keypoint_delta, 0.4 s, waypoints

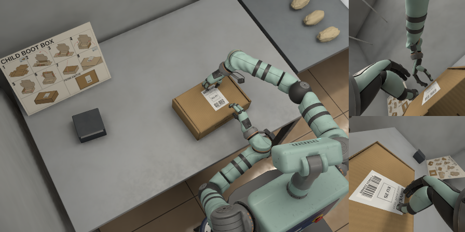R 223 1588 882, 1 100 0, -97 1 -25, 28, tips 12 20 105, 17 61 105, 3 60 107. L 305 1548 749, -48 53 70, 30 85 -44, 35, tips 13 -15 104, 18 -63 105, 3 -62 105. Base. Camera 1696, 3 91 42, 100 -3 0

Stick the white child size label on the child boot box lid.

R500497501497499497505500500t500500500i501497500m501499499 L502498498498495502500503498t500500500i500501500m500500500 B500500500
